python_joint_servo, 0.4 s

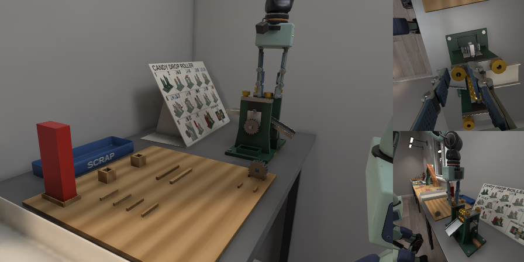R joints -3 19 -50 108 17 60 -150, 366 -272 207, 0 1 -100, 100 9 0, 36. Torso joints 326. Base. Camera 150 548 312, 47 -84 -28, -87 -49 3
arm.servo_j([-0.044, 0.337, -0.872, 1.891, 0.304, 1.053, -2.612])
arm.gripper.move(0.036)
torso.move(0.326)
base.move(0.000, 0.000, 0.000)

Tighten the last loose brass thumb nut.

arm.servo_j([-0.044, 0.339, -0.872, 1.889, 0.305, 1.054, -2.610])
arm.gripper.move(0.011)
